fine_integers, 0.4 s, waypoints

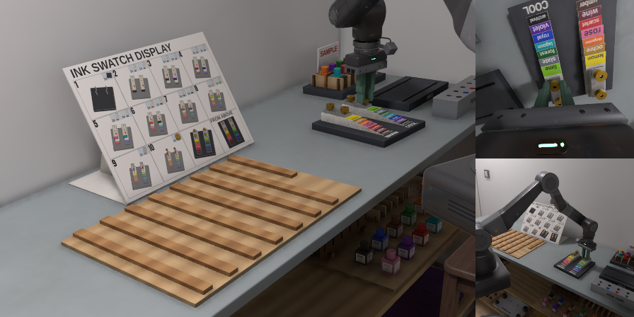R 669 -147 66, 0 0 -100, -14 99 0, 20. Base. Camera -626 911 566, 82 -43 -37, -48 -88 -4
66863,-14718,6558,2203,-31322,14,2031,0,0,0

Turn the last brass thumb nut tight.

66862,-14720,6470,3027,-31230,1,3531,5,-4,1
